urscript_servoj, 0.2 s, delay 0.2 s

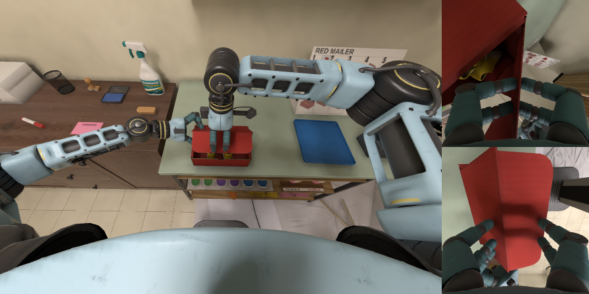R joints 93 19 -89 104 -88 90 86, 404 33 184, 2 0 -100, -100 2 -2, 68, tips 19 -41 128, 19 43 130, -19 47 132, -19 -40 127. L joints 56 63 -82 114 -48 19 -28, 470 87 133, 31 -89 -34, 73 -1 68, 0, tips 19 11 109, 19 -4 109, -19 -9 104, -19 9 104. Torso joints 703. Base. Head 0 59. Camera 127 39 576, 52 -2 -86, 1 -100 3
servoj([1.6289, 0.3387, -1.5473, 1.8208, -1.5324, 1.5680, 1.5015]) # right
rq_move(100) # right
set_thumb([0.019, -0.041, 0.128]) # right
set_index([0.019, 0.043, 0.130]) # right
set_middle([-0.019, 0.047, 0.132]) # right
set_ring([-0.019, -0.040, 0.127]) # right
servoj([0.9805, 1.1065, -1.4247, 1.9814, -0.8352, 0.3365, -0.4956]) # left
rq_move(255) # left
set_thumb([0.019, 0.011, 0.109]) # left
set_index([0.019, -0.004, 0.109]) # left
set_middle([-0.019, -0.009, 0.104]) # left
set_ring([-0.019, 0.009, 0.104]) # left
set_torso([0.703])
set_base([0.000, 0.000, 0.0000])
set_head([0.0083, 1.0219])

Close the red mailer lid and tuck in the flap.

servoj([1.6306, 0.3385, -1.5451, 1.8206, -1.5271, 1.5732, 1.5020]) # right
rq_move(94) # right
set_thumb([0.019, -0.043, 0.129]) # right
set_index([0.019, 0.043, 0.129]) # right
set_middle([-0.019, 0.044, 0.133]) # right
set_ring([-0.019, -0.043, 0.129]) # right
servoj([0.9808, 1.1070, -1.4254, 1.9817, -0.8358, 0.3374, -0.4956]) # left
set_thumb([0.019, 0.004, 0.105]) # left
set_index([0.019, 0.007, 0.099]) # left
set_middle([-0.019, -0.002, 0.097]) # left
set_ring([-0.019, 0.007, 0.104]) # left
set_base([0.000, 0.000, -0.0003])
